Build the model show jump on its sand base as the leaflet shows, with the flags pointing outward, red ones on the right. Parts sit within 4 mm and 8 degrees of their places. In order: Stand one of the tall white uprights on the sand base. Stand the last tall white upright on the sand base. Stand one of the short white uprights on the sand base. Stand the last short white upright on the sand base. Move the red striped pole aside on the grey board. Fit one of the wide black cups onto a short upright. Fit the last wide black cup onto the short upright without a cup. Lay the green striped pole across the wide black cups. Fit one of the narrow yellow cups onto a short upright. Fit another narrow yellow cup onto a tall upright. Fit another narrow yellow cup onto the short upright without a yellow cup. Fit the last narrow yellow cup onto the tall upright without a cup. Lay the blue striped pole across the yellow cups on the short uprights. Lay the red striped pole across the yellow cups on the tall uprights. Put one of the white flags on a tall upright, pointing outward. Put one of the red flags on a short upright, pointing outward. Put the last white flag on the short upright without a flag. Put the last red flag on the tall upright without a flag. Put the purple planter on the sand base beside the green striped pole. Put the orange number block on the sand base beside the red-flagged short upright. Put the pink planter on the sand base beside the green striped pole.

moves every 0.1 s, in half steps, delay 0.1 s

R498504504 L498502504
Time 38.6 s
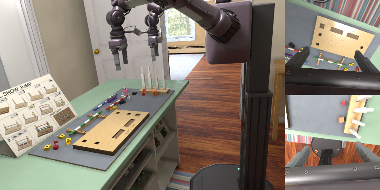C520 R510571605500600500521500598110e557495662 L468560526500600500479500402110e518486475

B500501498
B499502492
B498504483
R499502502 B498506475
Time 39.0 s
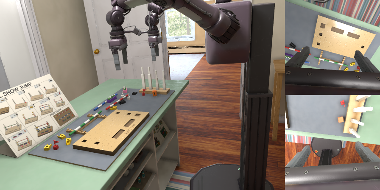C520 R512571607500600500524500597110e560495662 L467560528500600500476500403110e517486476

B497508467
B496509459
B495511452
B495513446
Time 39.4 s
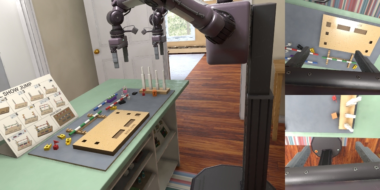C520 R520571613500600500535500594110e575495662 L466560541500600500465500406110e509486483

B495514440
B495515435
B494517430
B494519426
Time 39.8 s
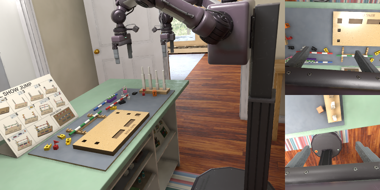C520 R535571622500600500553500585110e596495658 L468560562500600500447500415110e498486496

B495519421
B495519419
B494519419
B493519419
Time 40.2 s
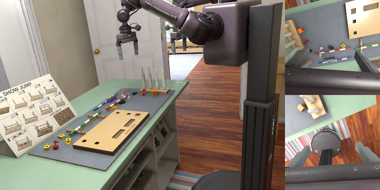C520 R555571629500600500572500569110e623494648 L476560587500600500428500431110e488486514

B492519420
B492519420
B493519422
B493518425
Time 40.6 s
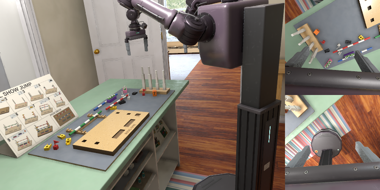C520 R576571629500600500587500550110e647494632 L489560608500600500413500450110e484486535

B494517429
B494516434
B495514439
B495513444
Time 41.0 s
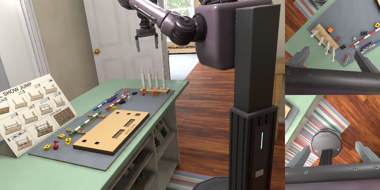C520 R594571626500600500595500531110e664494614 L504560623500600500405500469110e484486552

B495512450
B496510457
B497508466
L496504503 B497506473
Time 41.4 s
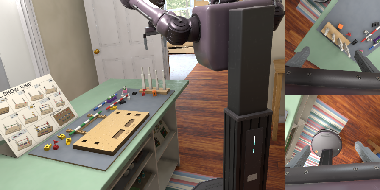C520 R605571622500600500598500518110e672494601 L515560631500600500402500482110e486486564

B498504481
B499503489
hold
hold
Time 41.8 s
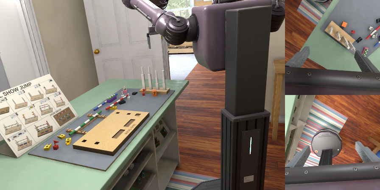C520 R608571621500600500599500514110e675494597 L519560633500600500401500486110e487486567

hold
hold
hold
L522496518504506488460e512488499
L547486536508514477460e516482499
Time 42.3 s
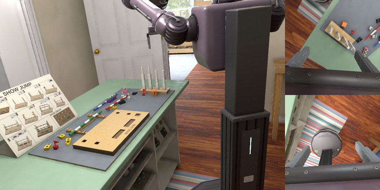C520 R608571621500600500599500514110e674494597 L519560633500600500401500486110e486486567

L571464551515524463460e504492497
L587440559522532449500e486510497
L589412563531538442500e476520494
L586388561537542438460e474524493
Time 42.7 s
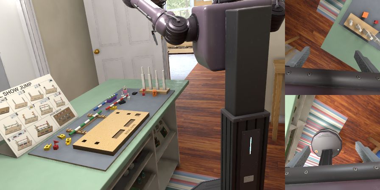C520 R608571621500600500599500514110e674494597 L536549645533594510406532509095e485487566

L573368550543544439460e474526493
L557354539549544442460e474528493
L536344526552542444466e476526494
L519338515555540447500
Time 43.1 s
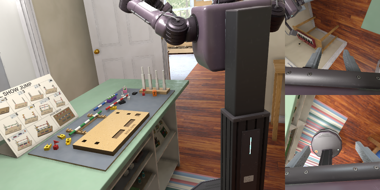C520 R608571621500600500599500514110e675494597 L552519654573565519436557552037e480492565

L498338499559538452500
L482340486564538455500
L465344472568536457500
L452352462569532459500
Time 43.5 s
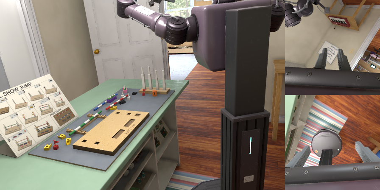C520 R608571621500600500599500514110e675494597 L551483653595528515475539589025e476498564

L441364449572530461500
L433374438573528464500
L426388430575526465500
L423400423577524466500
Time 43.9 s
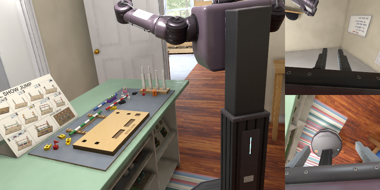C520 R608571621500600500599500514110e675494597 L539454640600497499501489599025e474503565

L421414418576522463500
L423426414574522462500
L424440413573524459500
L426448409571526458500
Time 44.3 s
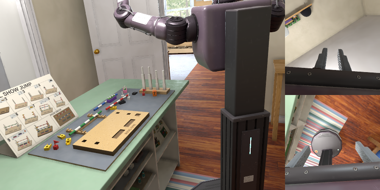C520 R608571621500600500599500514110e675494597 L523435621594478475506436576025e475509569

L427458410569526455500
L428464408564528450500e542524549
L426472405560534446500e553524555
L421480405557538444500
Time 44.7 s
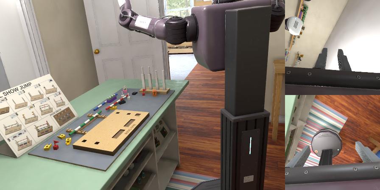C520 R608571621500600500599500514110e675494597 L510426603580470448492409540025e481512576

L414488401553538442500
L406498399552538439500
L396512398550540438500
L388528399549540437500
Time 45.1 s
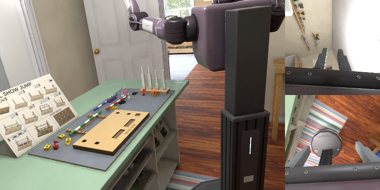C520 R608571621500600500599500514110e675494597 L490423578544473414453412504025e497515587

L384546403547536436500
L379564407545534436500
L381584417542534432500
L386602429539532430500
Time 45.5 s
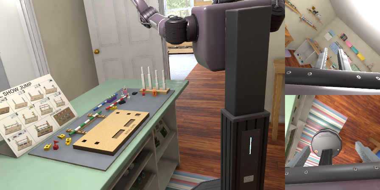C520 R608571621500600500599500514110e675494597 L469432558515490402421439495025e507512591

L395616443535532428500
L402628453534534427500
L414638471529536427500
L426644486526538428500
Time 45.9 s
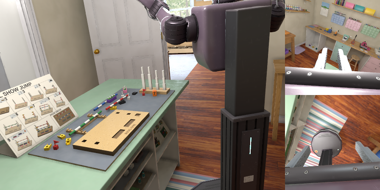C520 R608571621500600500599500514110e674494597 L445459544491519402400495508025e523501592

L442648503525540427500
L457650518524544429500
L473648533521548430500
L487642547520550432500e534454475
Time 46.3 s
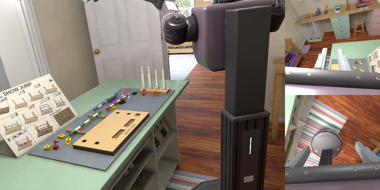C520 R608571621500600500599500514110e674494597 L434491545479544413419542540025e532490587

L501634559518552435500
L511628569519556438500
L524620580518560440500
L536610587516560443500
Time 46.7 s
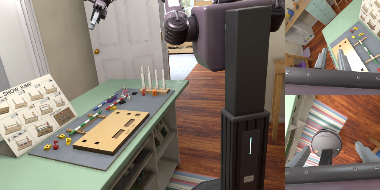C520 R608571621500600500599500514110e674494597 L436519558474566430470564571025e536482582

L546598594515562445500
L552588599516566448500
L558578605516568452500
L565572609515570454500
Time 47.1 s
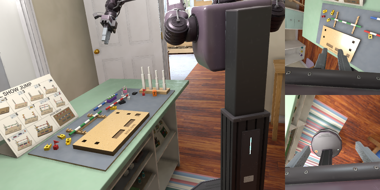C520 R608571621500600500599500514110e674494597 L447540579475584451533555577025e538477578

L568562612516572456500
L568554617514574460500
L568550619514576464500
L569548622515576467500
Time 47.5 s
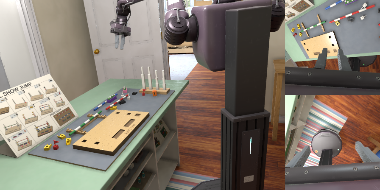C520 R608571621500600500599500514110e674494597 L463552603482595473583529547025e538476577

L569548627513578471500
L565550626514578473500
L559552619514574478500
L553548607514566482500
